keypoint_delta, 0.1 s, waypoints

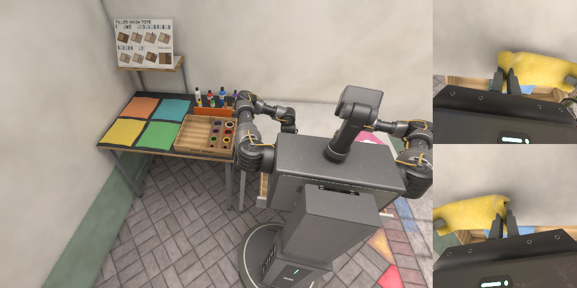R 585 1007 777, -22 97 8, 96 23 -13, 9. L 388 1007 806, 22 98 -2, 96 -22 -14, 10. Base. Camera 1855, -4 74 67, 100 6 0

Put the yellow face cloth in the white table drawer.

R500502456504501504496499506 L499501458497501505505499503 B500500500
